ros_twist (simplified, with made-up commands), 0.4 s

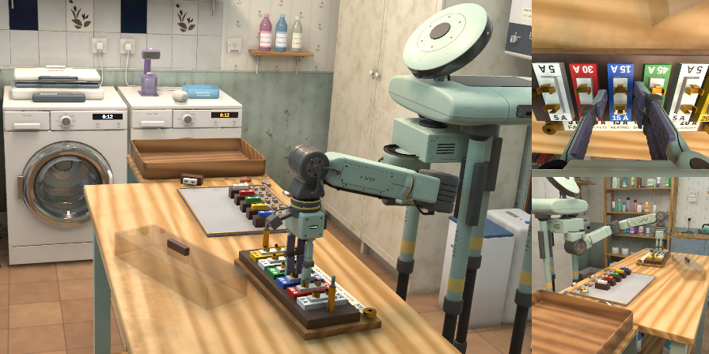R 671 393 68, -1 0 -100, 11 -99 0, 40. Base. Camera 1213 1740 708, -30 -91 -28, -95 30 6

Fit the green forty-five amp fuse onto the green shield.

twist: {linear: {x: -0.017, y: -0.036, z: 0.081}, angular: {x: 0.00, y: 0.00, z: -0.02}}
gripper: {position: 0.040}
cmd_vel: {linear: {x: 0.000, y: 0.000}, angular: {z: 0.000}}
